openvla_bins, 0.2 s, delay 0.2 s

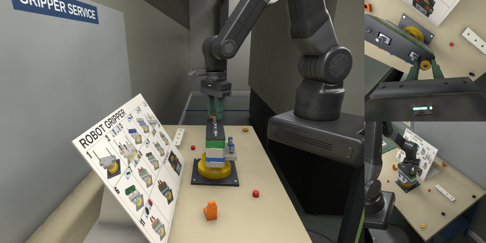R 114 -23 798, 3 95 32, -51 -26 82, 32. Base. Camera 1201, -3 -95 -32

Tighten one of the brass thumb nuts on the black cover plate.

127 128 127 126 55 103 74 128 128 128
